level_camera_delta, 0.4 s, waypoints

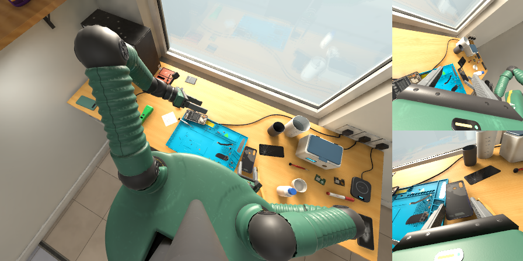R 290 879 119, 28 57 77, 93 3 -36, 72. L 27 648 374, 85 51 -12, 22 -56 -80, 84. Camera 920, 0 93 36, 100 0 0

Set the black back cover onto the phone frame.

R500464572521524543492 L554538503464480498500
